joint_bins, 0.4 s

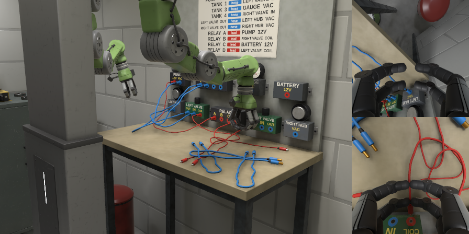R joints -5 9 46 38 143 113 58, 573 -150 58, 0 0 -100, 0 100 0, 0, tips 18 -8 131, 18 7 131, -18 8 131, -18 -9 131. L joints 42 5 48 53 65 -130 -121, 489 469 133, 23 -20 -95, 65 76 0, 14, tips 19 15 131, 18 -15 130, -18 -15 131, -18 15 130. Torso joints 827. Base. Camera -517 -888 395, 68 70 -21, 72 -70 0

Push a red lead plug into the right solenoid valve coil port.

128 135 124 124 129 127 129 0 128 128 128 128 128 128 128 128 128 128 128 128 128 128 128 128 128 128 128 28 128 128 128 128 128 128 128 128 128 128 128 128 128 128 128 128
